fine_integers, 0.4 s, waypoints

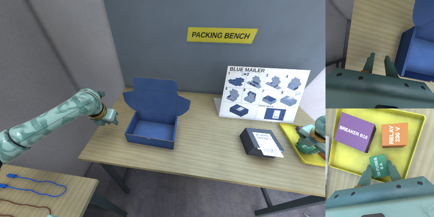R 535 -613 886, 17 -33 -93, -91 -41 -2, 43. L 481 325 950, 35 0 -94, 0 -100 0, 29. Base. Head 9 43. Camera 139 13 1406, 72 12 -68, 16 -99 0
53508,-61318,88644,24411,-15839,4819,4265,48123,32512,95026,30872,-34,5656,2853,0,0,0,1637,7477

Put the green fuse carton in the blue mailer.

53528,-59619,95764,24645,-15544,4918,4152,48107,32532,95029,30868,-33,5658,2853,-6,-2,-2,1631,7478
